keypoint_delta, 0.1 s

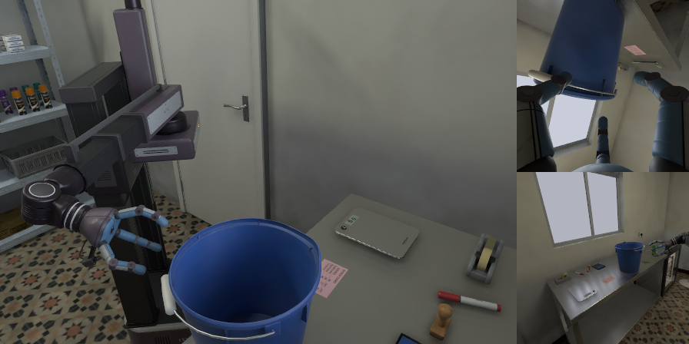R -245 486 591, 91 40 -12, 22 -22 95, 100, tips 0 -58 146, 50 29 147, -50 29 147. Camera 719, -2 47 88, 100 4 0

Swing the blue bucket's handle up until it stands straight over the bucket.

R479496432502493500502495491t500499500i500500499m500500499
